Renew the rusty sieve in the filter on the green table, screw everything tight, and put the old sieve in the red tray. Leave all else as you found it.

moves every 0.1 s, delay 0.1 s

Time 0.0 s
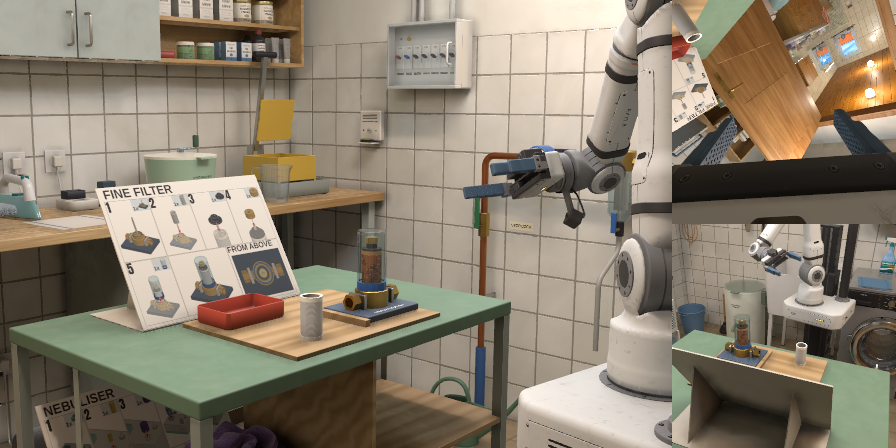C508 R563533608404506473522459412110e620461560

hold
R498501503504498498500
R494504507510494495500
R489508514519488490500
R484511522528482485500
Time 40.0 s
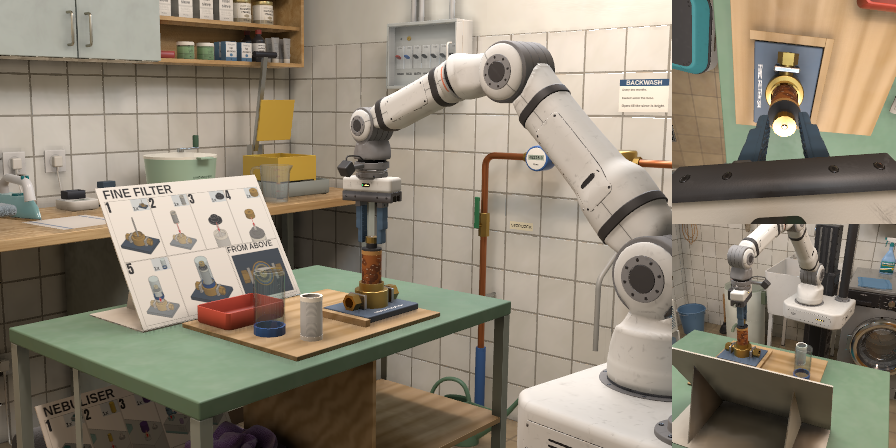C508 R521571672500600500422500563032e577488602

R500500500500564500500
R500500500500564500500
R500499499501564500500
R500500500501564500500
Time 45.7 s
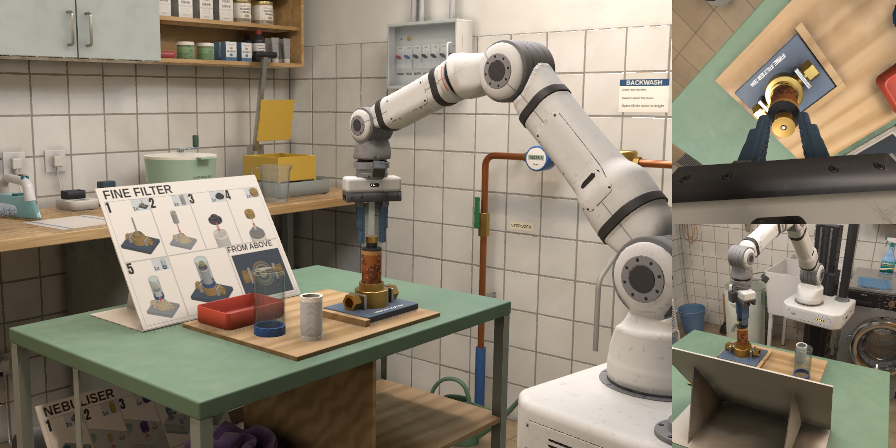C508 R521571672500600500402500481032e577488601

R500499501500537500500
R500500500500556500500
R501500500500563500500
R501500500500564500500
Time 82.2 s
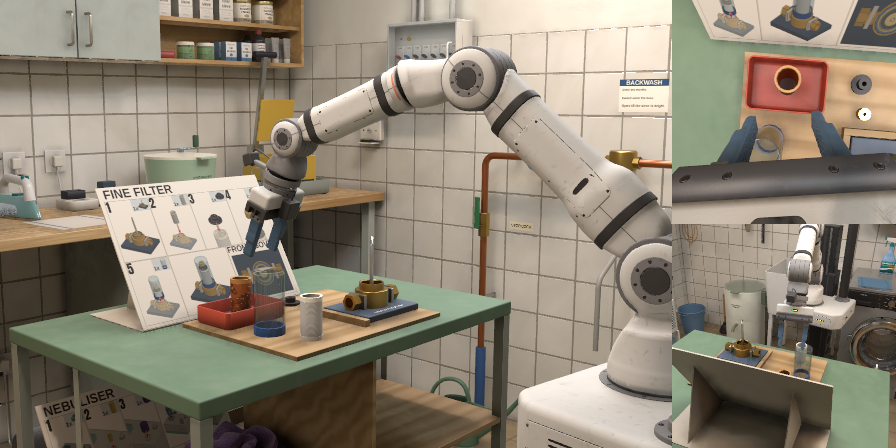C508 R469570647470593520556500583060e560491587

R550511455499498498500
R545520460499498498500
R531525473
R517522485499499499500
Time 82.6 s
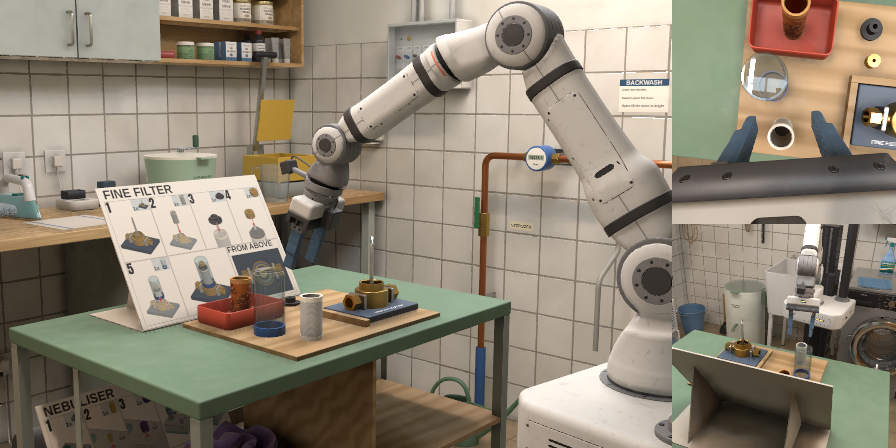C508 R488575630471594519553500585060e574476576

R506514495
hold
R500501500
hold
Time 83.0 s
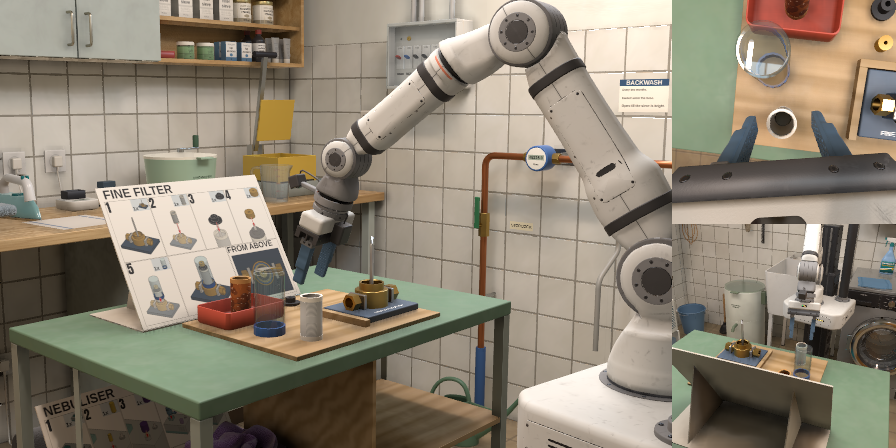C508 R491579627471594518553500585060e576475575

hold
R500510497
R500522495
R500531495
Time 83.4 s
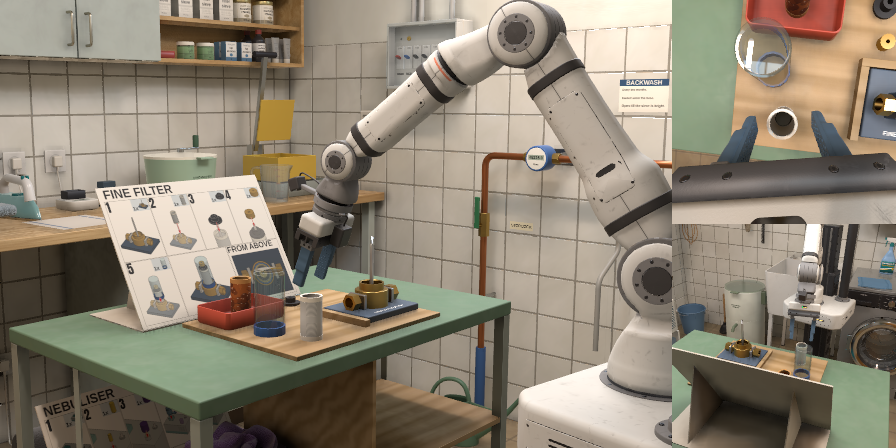C508 R491582627471594518553500585060e575475575

R500531498
R501522500
R500513500
hold
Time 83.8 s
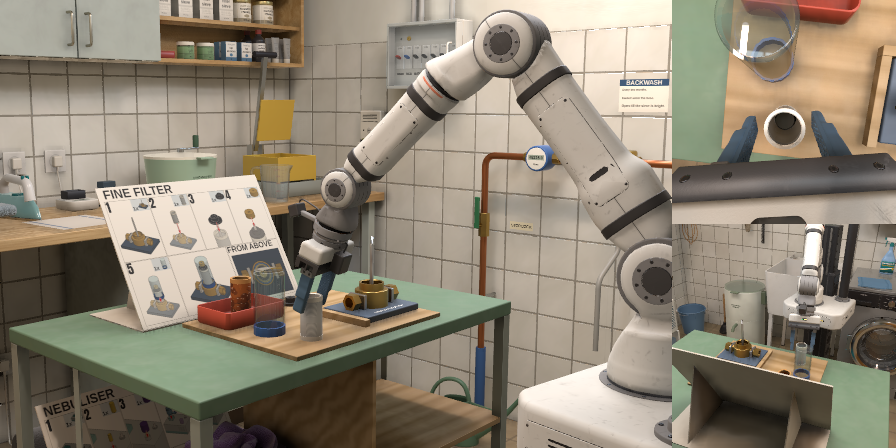C508 R491593626471594518553500585060e570479577

hold
hold
R500500500500499500460
R500500500500499500460
R500500500500500500460
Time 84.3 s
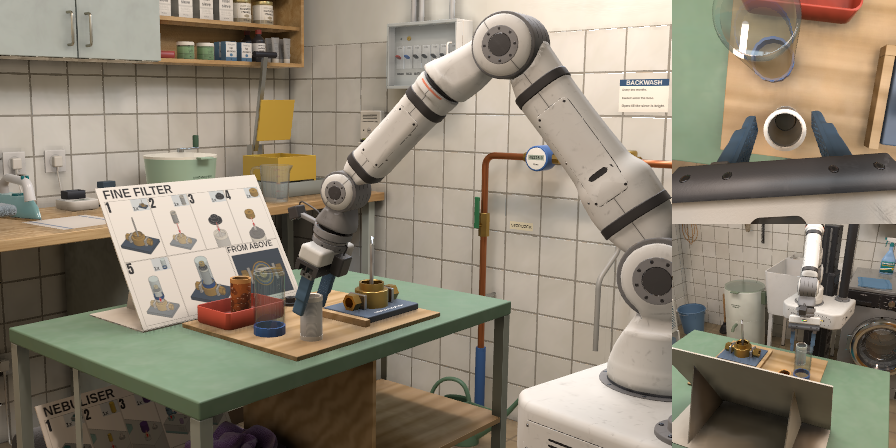C508 R491594626471594518552500585059e570479578

R500499500500500500460
R500499500500500500460
R500499500500500500490
R501500500500500500490
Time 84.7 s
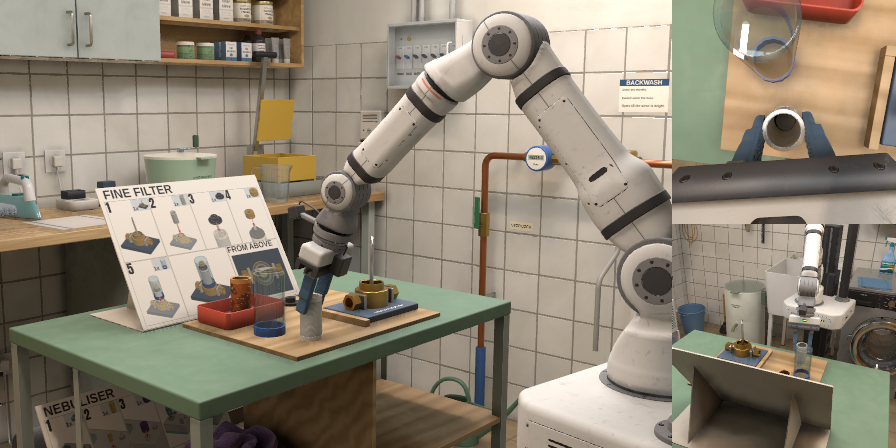C508 R491593626471594518552500585039e570479578

R500500500500500500490
hold
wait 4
R501492500
R501483501
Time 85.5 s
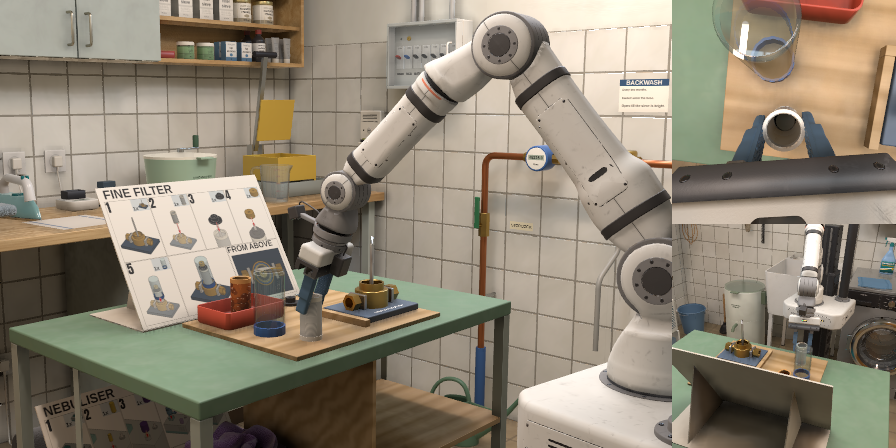C508 R491593626471594518552500585039e570479578

R503474504500501500500
R506469510500502500500
R513463521500505500500
R520459532500507500500
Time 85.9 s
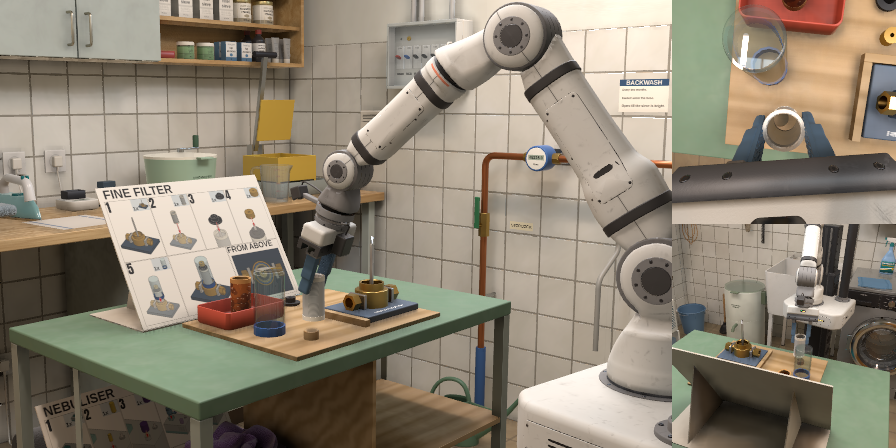C508 R492583629471594518554500584039e574476576

R525457540500509500500
R527459542500510500500
R528460543500510500500
R528461545500510499500
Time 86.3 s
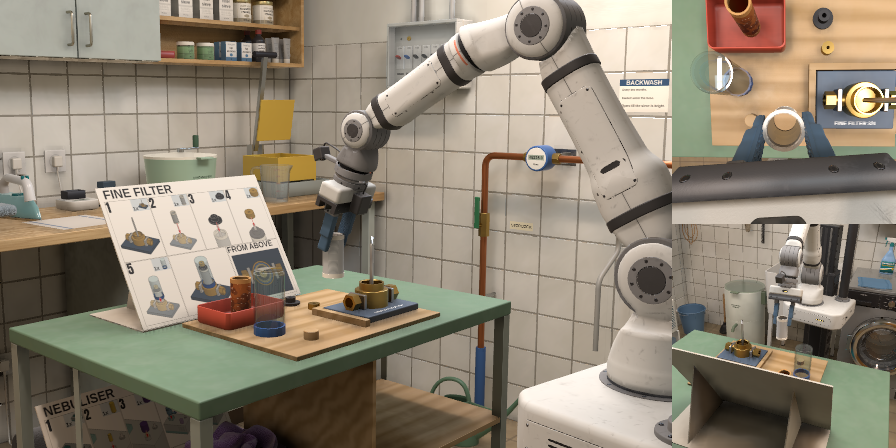C508 R502566644473594521564501577039e583472577

R529463547500510499500
R529467547500510500500
R528474545501510500500
R525483540501509500500
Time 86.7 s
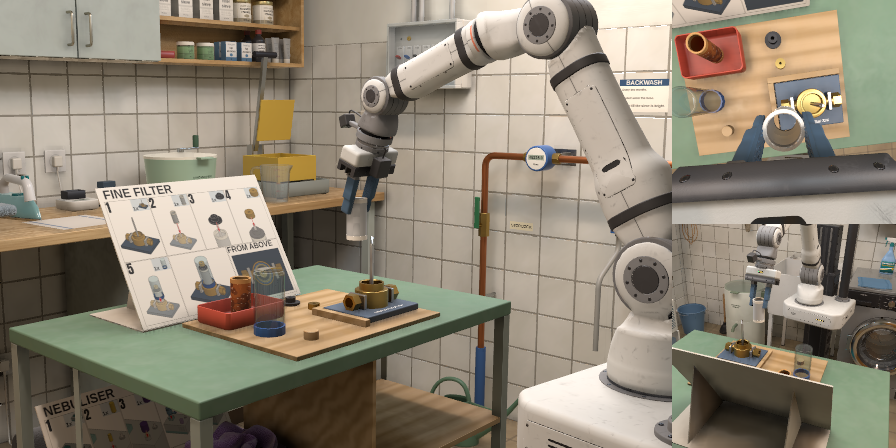C508 R514552663477594524574501568039e588472581

R518496529500506499500
R511506517500503500500
R504507506
R501503501
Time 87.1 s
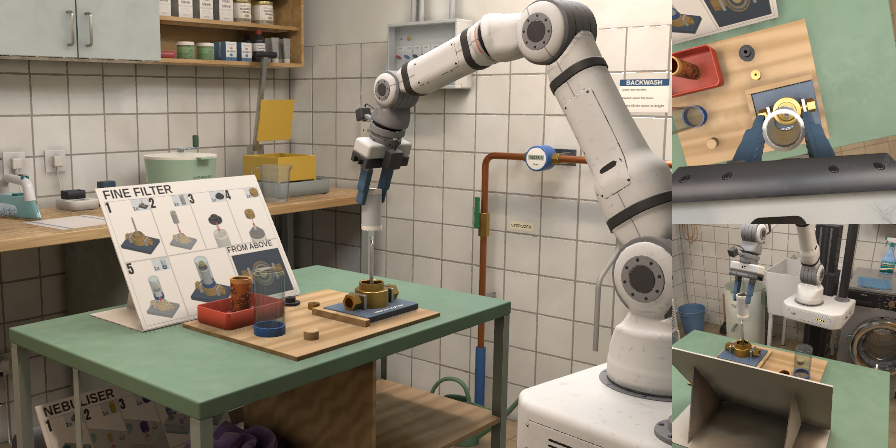C508 R520551673479594526578501562039e589474587

hold
hold
R500509500
R500520500
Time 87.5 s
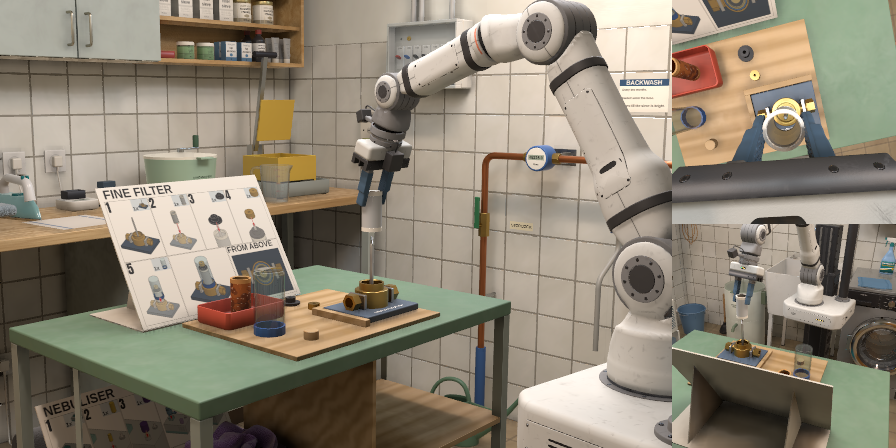C508 R520551674479594526579500562039e589474587

R500536500
R500546500
R501549499
R500542500
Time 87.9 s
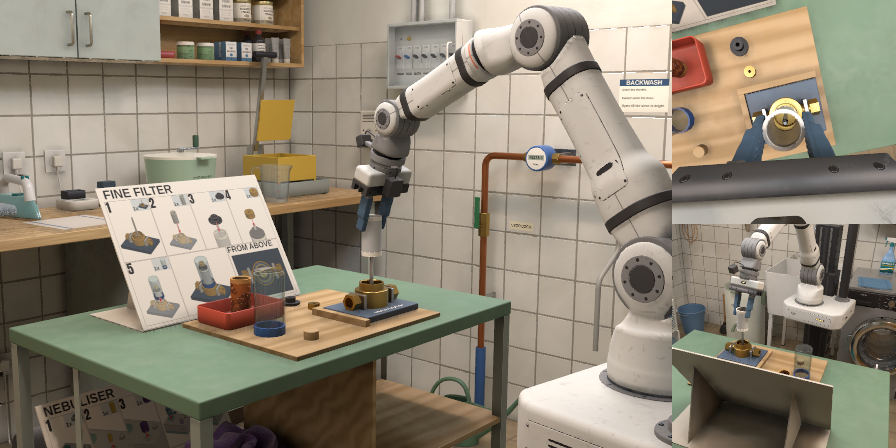C508 R520566674479594526579500562039e587476589

R500530500
R500519500
R501513499
R500511499
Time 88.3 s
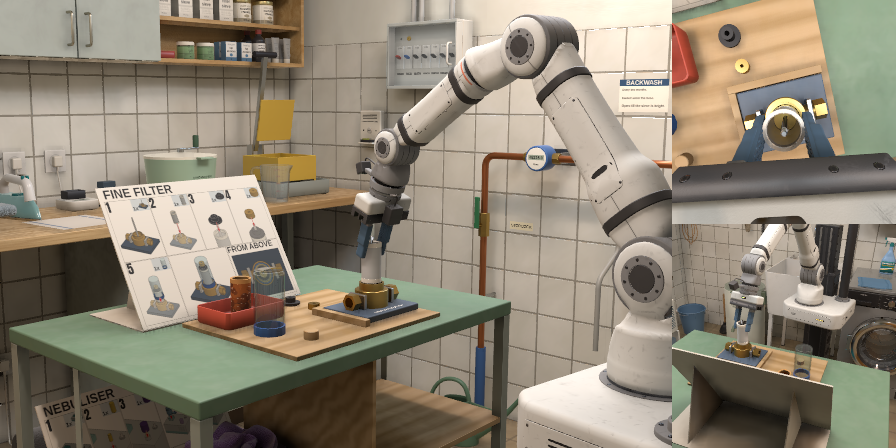C508 R520578674479594526579500562039e584479593

R500509500
R500507500
hold
hold
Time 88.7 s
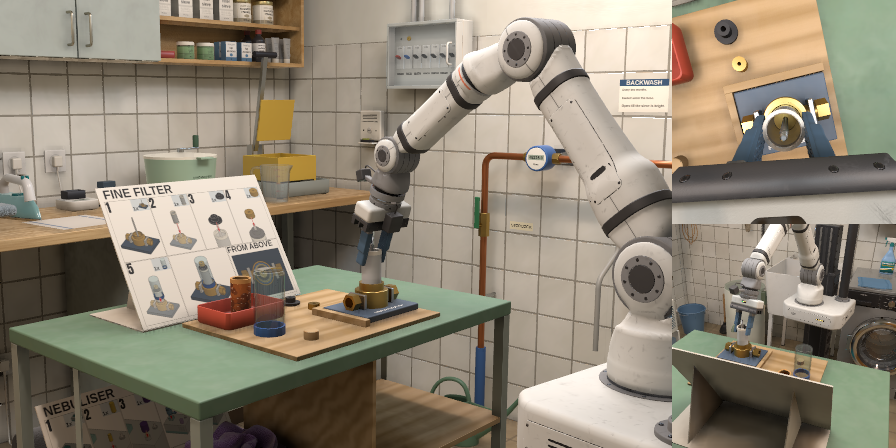C508 R520581674479594526579500562039e583480594

R500502500500500500521
hold
hold
hold
hold
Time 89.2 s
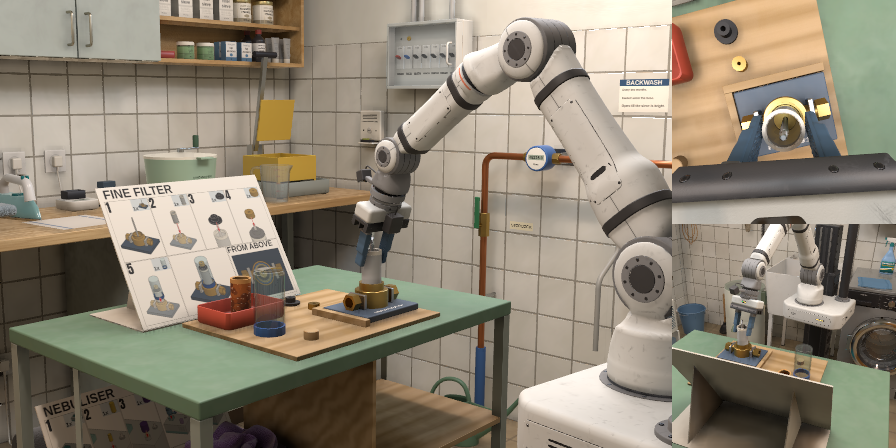C508 R520582674479594527579500562051e583480594

hold
hold
hold
R500486500
R500473500500500500474
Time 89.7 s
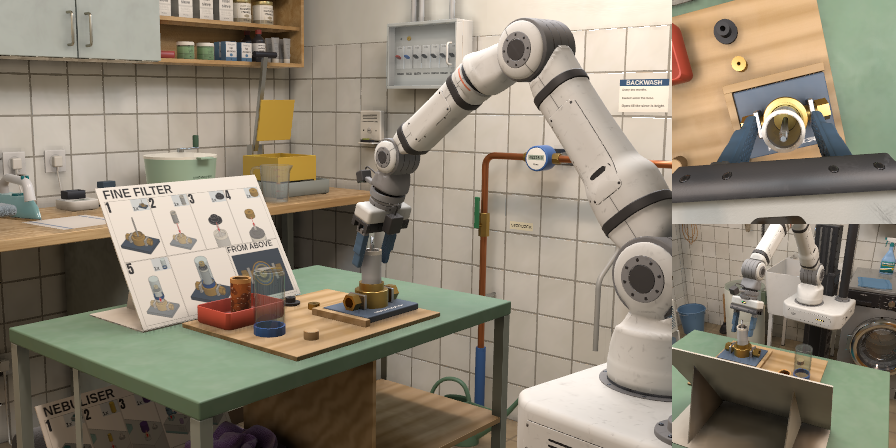C508 R520582674479594527579500562060e583480594

R500462500
R498463501
R486479505500499499500
R473498510500498500500
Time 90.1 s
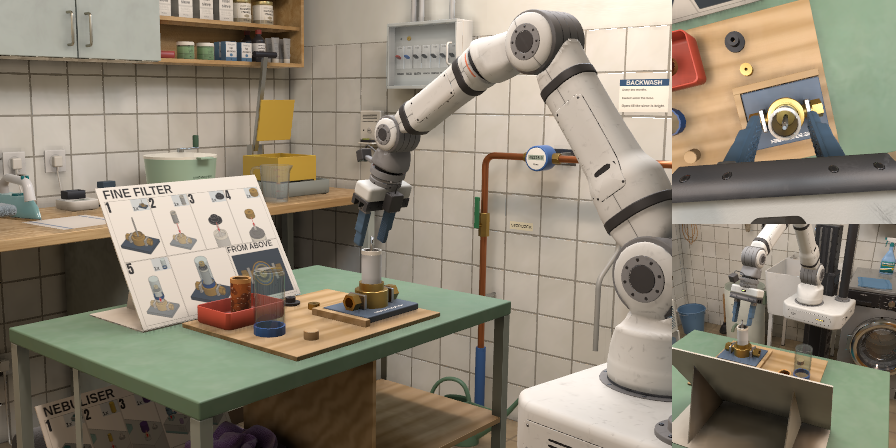C508 R520569674479594527579500562047e586477591

R458519517500496500500
R449531521501495500500
R444538521501495500500
R445541521501496501500
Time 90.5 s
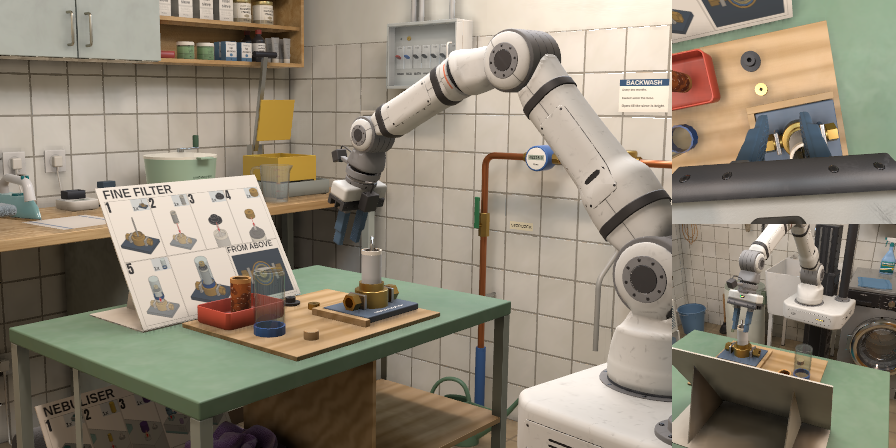C508 R505573679478594526576500565034e576486598

R448541520501496501500
R453540519501497501500
R464533514
R477523509500499501500
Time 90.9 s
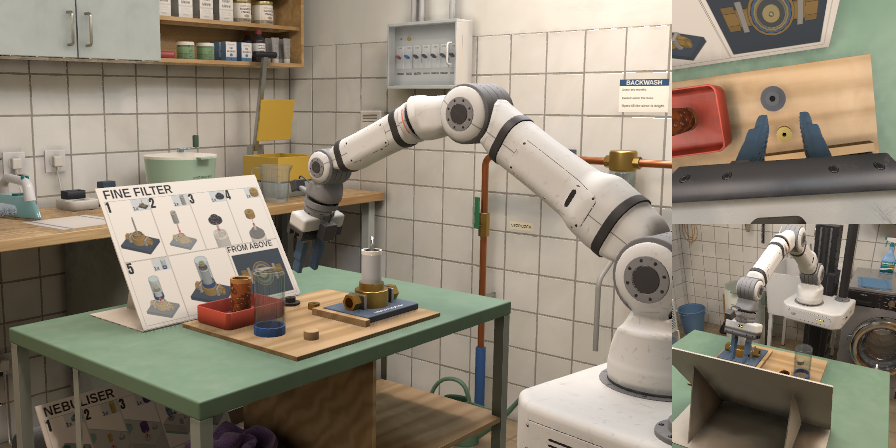C508 R485590687476594525572500569034e561508608

R490510504
R496503501
hold
hold
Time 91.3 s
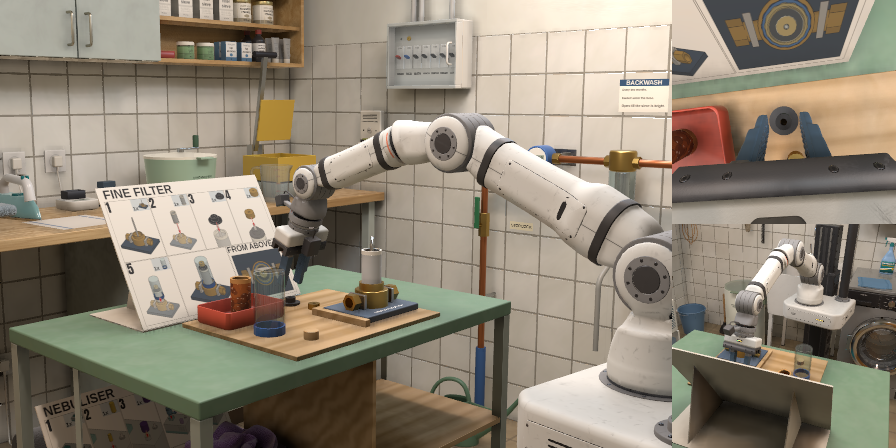C508 R478596689476594524571500570034e557517611

hold
R500512500501499500500
R499523499
R499525499
R499515500
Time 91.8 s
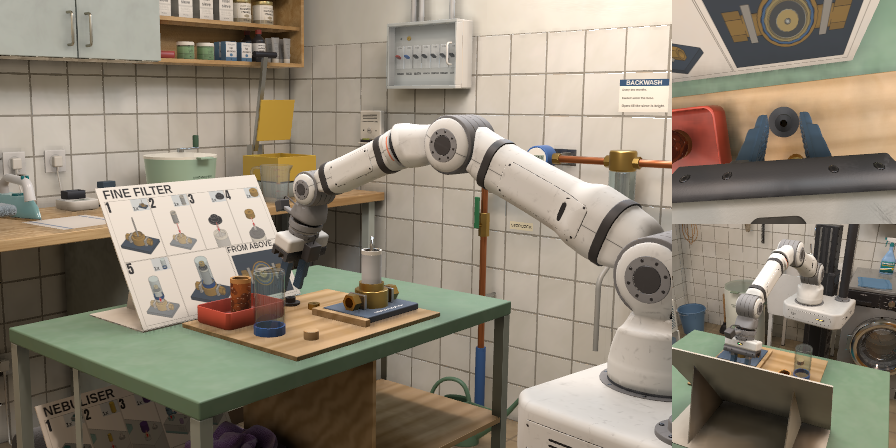C508 R478600689475594525571500571034e556518612

R501506500
hold
hold
R500499499500500500466
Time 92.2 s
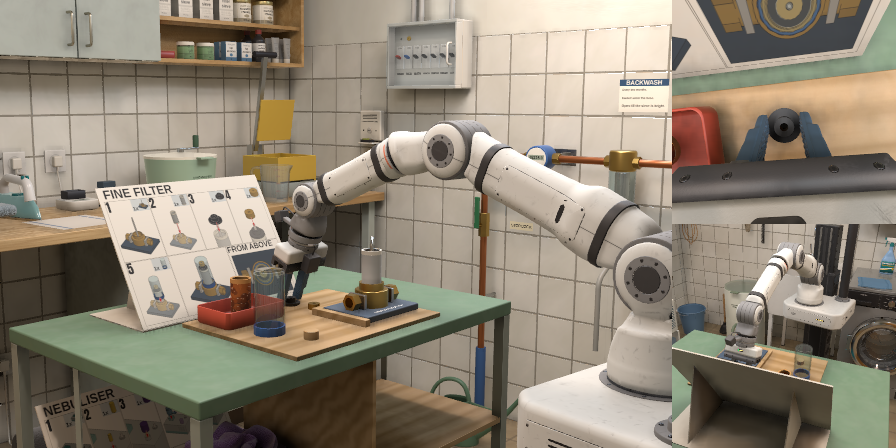C508 R478604689475594525571500571034e556520612

hold
hold
hold
hold
